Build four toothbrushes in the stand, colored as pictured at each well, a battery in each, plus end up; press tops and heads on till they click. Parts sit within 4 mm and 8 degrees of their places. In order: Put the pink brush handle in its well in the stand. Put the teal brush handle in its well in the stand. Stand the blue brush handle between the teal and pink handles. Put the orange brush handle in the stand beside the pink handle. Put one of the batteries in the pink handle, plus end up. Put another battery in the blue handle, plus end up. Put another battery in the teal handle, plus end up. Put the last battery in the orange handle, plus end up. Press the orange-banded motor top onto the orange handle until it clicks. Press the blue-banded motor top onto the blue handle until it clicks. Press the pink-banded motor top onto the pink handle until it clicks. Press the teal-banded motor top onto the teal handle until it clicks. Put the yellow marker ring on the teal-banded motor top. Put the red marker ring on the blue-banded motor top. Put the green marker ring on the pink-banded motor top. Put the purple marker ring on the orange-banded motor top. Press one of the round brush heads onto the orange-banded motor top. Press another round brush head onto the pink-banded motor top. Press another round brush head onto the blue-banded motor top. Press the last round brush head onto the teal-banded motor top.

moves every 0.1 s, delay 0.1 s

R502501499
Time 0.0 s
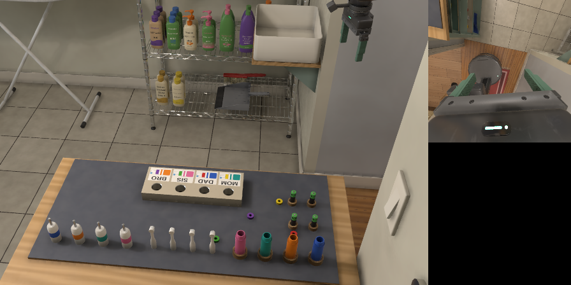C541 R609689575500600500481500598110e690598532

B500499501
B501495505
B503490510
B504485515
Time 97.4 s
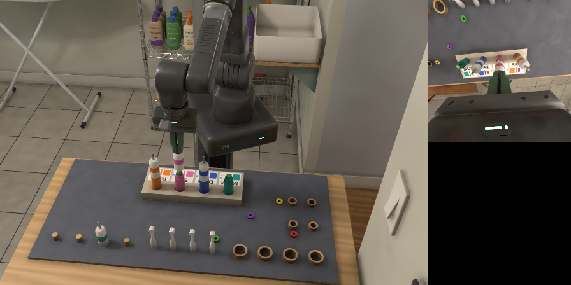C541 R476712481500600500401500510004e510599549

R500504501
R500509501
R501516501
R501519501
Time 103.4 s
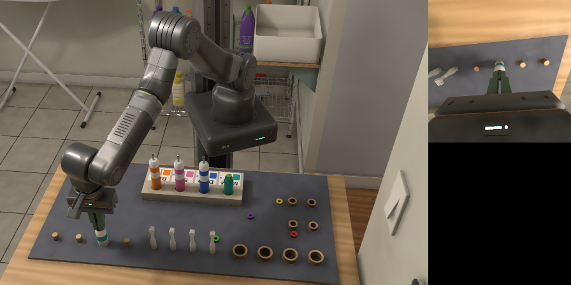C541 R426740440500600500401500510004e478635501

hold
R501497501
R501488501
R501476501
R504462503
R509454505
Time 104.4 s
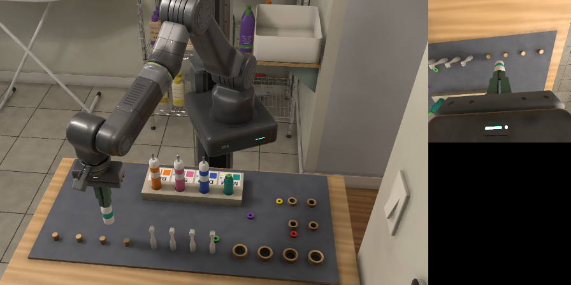C541 R435720443500600500401500510004e486622511

R550491524
R550491524
R551490523
R551490523
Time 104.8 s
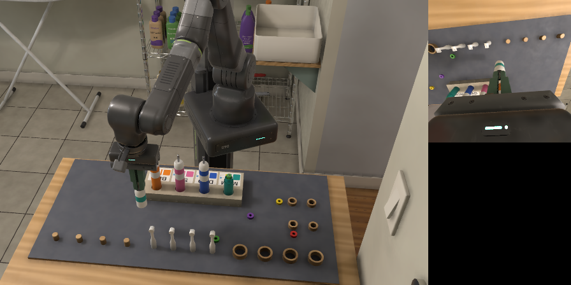C541 R456715453500600500401500510004e498611522

R550490523
R550490524
R551490524
R551490524
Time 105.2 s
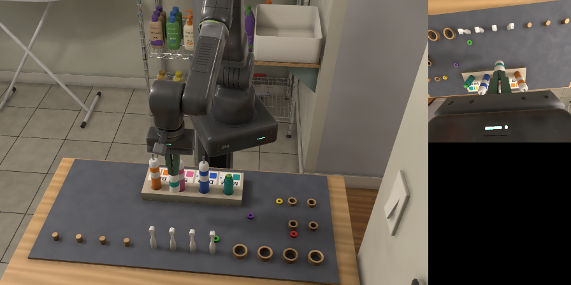C541 R480711464500600500401500510004e511603538

R550490523
R549492523
R547496522
R542502519
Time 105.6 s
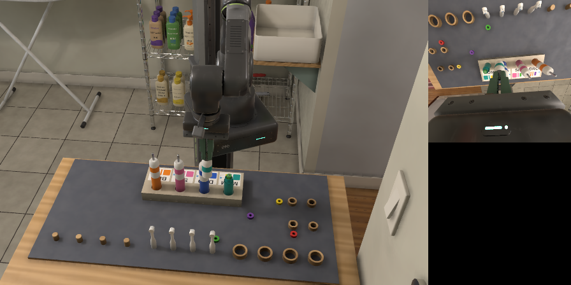C541 R501708473500600500401500510004e518599551

R528508513
R513512506
R504509502
hold
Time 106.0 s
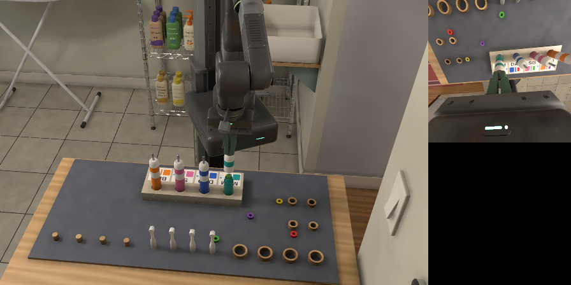C541 R511711478500600500401500510004e519598552

hold
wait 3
R499500500
hold
hold
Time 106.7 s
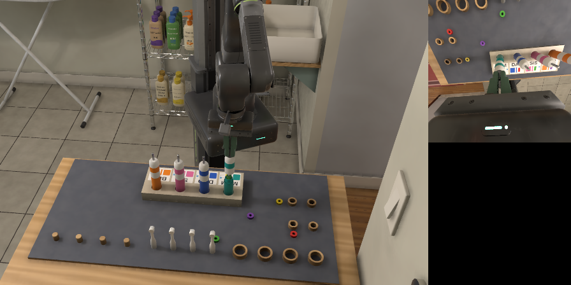C541 R511712478500600500401500510004e519598552

hold
R500504501
R500510502
R500516502
R500520501
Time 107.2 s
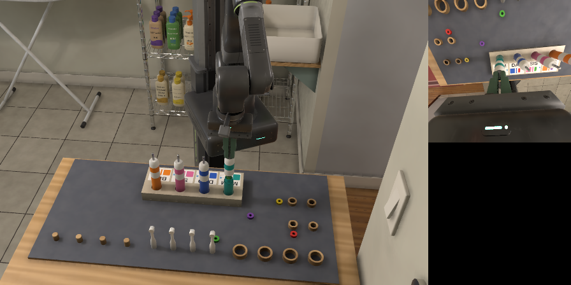C541 R511714478500600500401500510004e519599550

R500516501
R500511501
R500509501
R500511501
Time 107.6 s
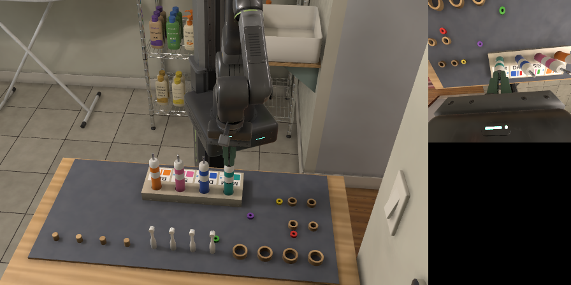C541 R510721478500600500401500510004e520600546

R500515501
R500517501
R501517501
R501515501
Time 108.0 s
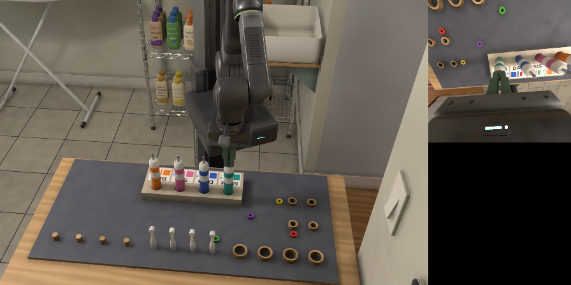C541 R510721478500600499401500510005e520600545

R500506500
R500496500
R500494501
R501494501
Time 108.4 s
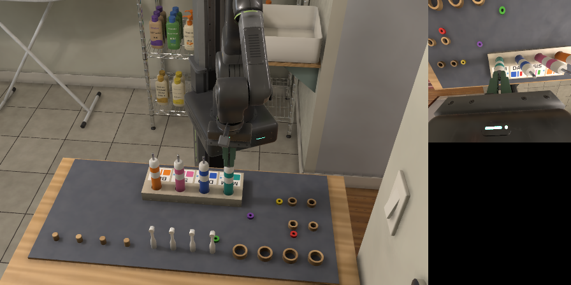C541 R510721478500600500401500510005e520600546

hold
hold
hold
R500503501500500500529
